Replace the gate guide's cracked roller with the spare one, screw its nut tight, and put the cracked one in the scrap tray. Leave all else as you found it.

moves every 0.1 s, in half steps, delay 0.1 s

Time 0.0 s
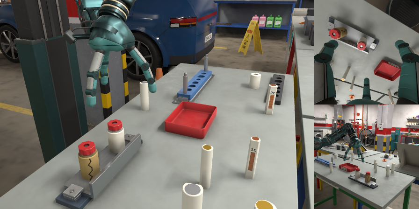C525 R475550393501600496550503587148t500416653i573542653m427542653e453523462

hold
R500494500
R500480500e500482500
R500464500e500464500
R500450500e500454500
R500448502e500454498
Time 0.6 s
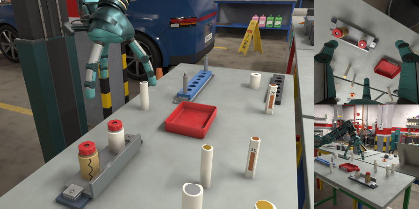C525 R475543393501600496550503587148t500416653i573542653m427542653e454517462

R500452500e500456498
R500464500e500460502
R500478500e497468504
hold
hold
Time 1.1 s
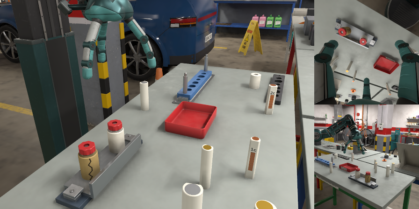C525 R475535393501600495550503587148t500416653i573542653m427542653e453507462

hold
hold
hold
B503500496
B513500484
B526499467
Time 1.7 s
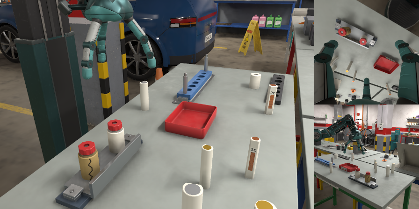C525 R474535392501600495550503586148t500416653i573542653m427542653e454508460

R503504494 B539498451
B549497440
B556497433
B558497431
B555497433
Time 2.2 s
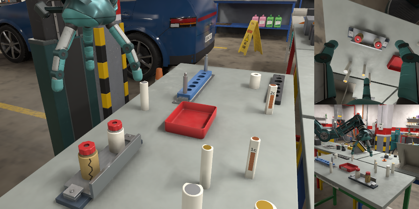C525 R467535368500600495566503575148t500416653i573542653m427542653e460508438

B548497440
B539498452
B527499468
B513499485
R501496506
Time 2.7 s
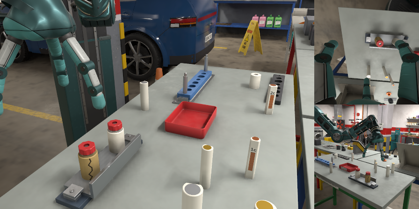C525 R456536348499600496579503562148t500416653i573542653m427542653e462508421

hold
hold
hold
hold
R505504495499504496500t500502500i499499500m501499500 B500500500
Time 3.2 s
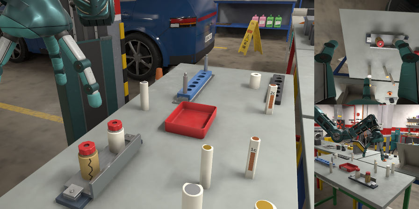C525 R456535349500600495579503562148t500416653i573542653m427542653e462508421

R506502497496508493500t500507500i494497500m506497500
R506500499493514485500t500512500i490494500m510494500
R512502498487522476500t500511500i490494500m510494500
R517506495483532467500t500508500i491495500m509495500
R521506492484540460500t500505500i491495500m509495500
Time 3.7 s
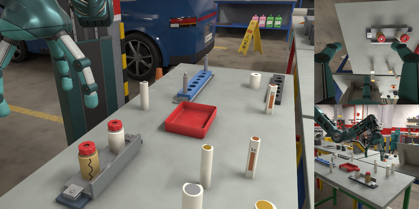C525 R458536348512598488586496551126t500429653i562536653m438536653e460509422

R522504488483548456500t500504500i491495500m509495500
R522502488481554453500t500506500i491495500m509495500
R518500490481558453500t500507500i491495500m509495500
R515500493485558454500t500508500i490494500m510494500
R511498492487560456500t500508500i490494500m510494500
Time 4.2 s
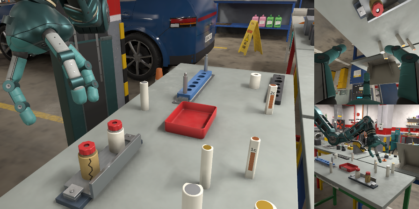C525 R464536344538584460592464511099t500438653i548528653m452528653e456514428

R508498490487562456500t500508500i490494500m510494500
R504500491488562458500t500508500i490494500m510494500
R501500494490562457500t500508500i489494500m511494500
R498500498492564459500t500510500i495497500m505497500
R494500499494566460500t500512500i495497500m505497500
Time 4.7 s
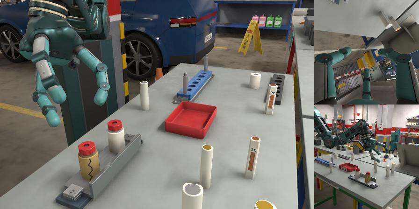C525 R466536342535562430565430470067t500451653i533519653m467519653e455520435

R492502502494566460500t500512500
R488504502495566462500t500504499i493496498m507496498
R487506505497566462500t500513496i481489493m519489493
R487508507497568462500t500503499i498499499m502499499
R484510511499568464500t500510498i493496497m507496497
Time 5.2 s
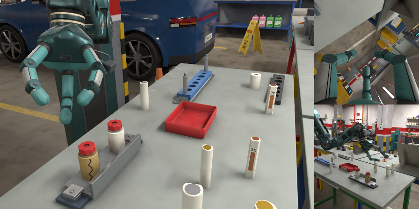C525 R462536342507551415512414450035t500468651i520511649m480511649e457523441

R482512514499568465500t500497502i510506503m490506503
R485514517501568465500
R485518519501568465500
R486518521501568463500
R486520521501568465500
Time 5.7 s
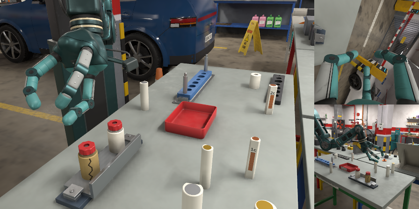C525 R457540346472555421455420460050t500466652i528516652m472516652e459524443

R488522523501568465500
R491522524501568465500
R495524527503568465500
R500526529503568465500
R506528529501568463500
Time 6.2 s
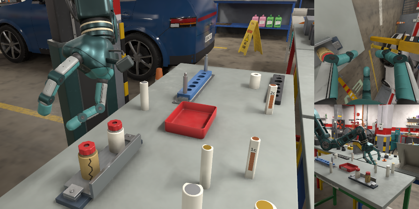C525 R455547353450569448419441500051t500466653i529517652m471517652e460524442

R510528531501568463500
R514528528503568463500
R515528524503566463500
R516526517501566461500
R515526513501566461500
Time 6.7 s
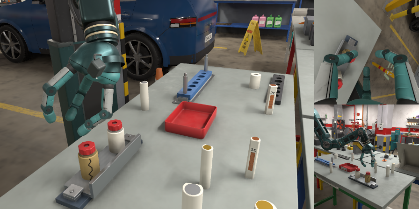C525 R458555361454587480419469550051t500466653i529517652m471517652e460523442

R514524507500566459500
R511526506500564459500
R507524503499560462500
R504522501497552464500
R502520500498542470500
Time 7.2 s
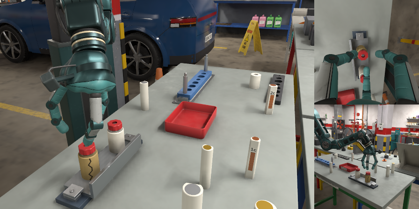C525 R461561363483598499454493588051t500466653i529517652m471517652e457524442

R500524502499534476500t500501500
R500528502499524484500
R500530500498514490500
R500526500
R500522500500502498500
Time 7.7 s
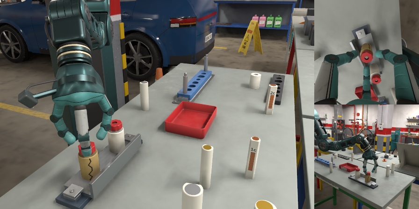C525 R462568363500600500475500597050t500467652i529517652m471517652e455525445

R500514500
hold
hold
hold
R500502500500498502500t500506500i496498500m504498500
R498504500500496502500t500511500i491495500m509495500
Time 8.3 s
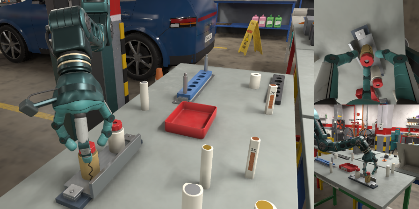C525 R462571363500600500475500597050t500467652i529517652m471517652e455525445

Rt500512500i490494500m510494500
Rt500505500i491495500m509495500
Rt500500499i496498500m504498500
R500500502500492500500t500507497i494497497m507496497
R500500502500458500500t500519492i481489489m520489489
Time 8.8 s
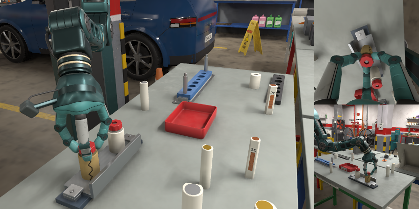C525 R462571363499600500473500596031t500476653i520512653m479512653e455525445

R500500502500420500500t500528486i471483480m530483480
R498500502500392500500t500528485i471483479m531482478
R496498501500380500500t500520490i477486486m523486486
R496498501500376498500t500507497i491495496m508495496
R496498499502380498500t500499500i500500501m499501500
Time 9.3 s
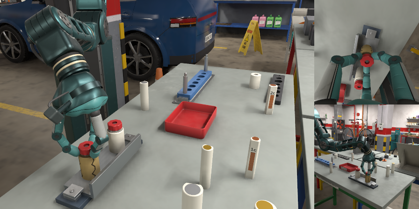C525 R462571364499600500412499547027t500479652i520511652m481511652e451520436

R498498498502406498500t500498500i501500500m498501500
R498498498500438500500t500498500i501501500m498501500
R500500500500468500500t500498500i502501500m498501500
Rt500495500i505503500m496502500
Rt500493500i506503500m494503500
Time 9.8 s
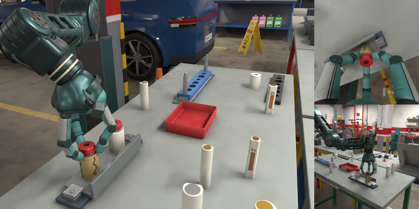C525 R462571363500600500401500487034t500474653i522513652m478513652e449514427

R500498500t500495500
hold
R500500500500504500500
R500500500500530500500
R500498500500562500500
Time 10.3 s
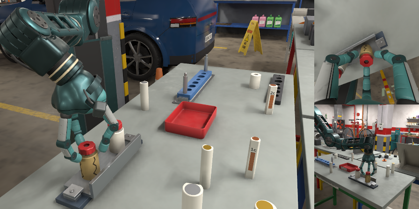C525 R462571363500600500400500491046t500469653i527515652m472516652e450515429

R500498502500582500500
R500500502500590500500i501500500
R500500502500594500500
R500500502500594500500t500503500i498499500m502499500
R502500500498594500500t500505500i496498500m504498500
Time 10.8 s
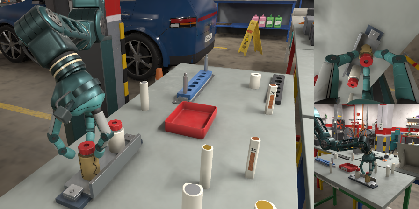C525 R462571364500600500422500563047t500469653i527516652m472516652e452523441

R502500500498590500500t500505500i496498500
R502500502500570500500t500505500i496498500m504498500
R502500502500546500500t500505500i496497500m504498500
R500500500500524500500i496498500m504498500
R500500500500504500500t500503499i497498499m503498499
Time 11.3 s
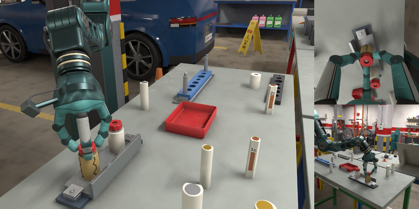C525 R462571364500600500473500596033t500476653i522513653m478513652e455525445

R500500500500464500500t500508496i490494495m510494495
R498500502500424500500t500511495i487492493m512493494
R498500500500398500500t500510496i488493494m510494495
R500500500500388500500t500511496i487492494m512493495
R500498500500384500500t500514494i484491492m514492493
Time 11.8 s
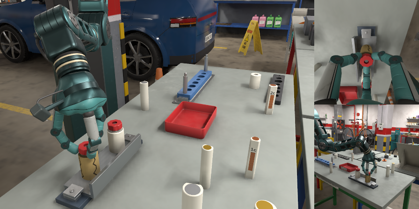C525 R462571364499600500427500569028t500478652i520511651m481511651e452522440

R500498500502384500500t500515493i482490491m516490492
R500500500502384500500
R500498500500388500500t500511495i487492493m512493494
R500498500500412498500t500504498i496497498m504498498
R500498500502442500500t500499500i501500500m499500500
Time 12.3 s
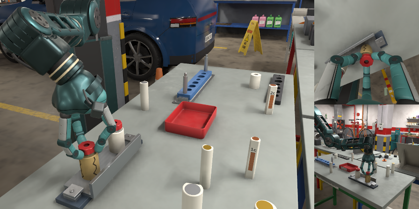C525 R462571363500600499403500474028t500478652i520511651m481511651e450511424

R500498500500470500500t500499500i501501500m499501500
R500500500500496500500t500498500i501501500m499501500
R500500500500538500500t500498500i502501500m498501500
R500500500500576502500t500494500i505503500m495503500
R500500502500602500500t500494500m494503500
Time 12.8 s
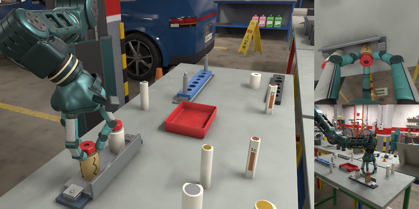C525 R462571363500600500404500474035t500474652i522513652m478513652e450513426

R500500502500612500500
R500500502500614500500m498501501
R502500502498614500500t500502500i499499500m501499501
R502500502498616500500t500504501i497498501m506496501
R500500502498610500500t500504500m504498500
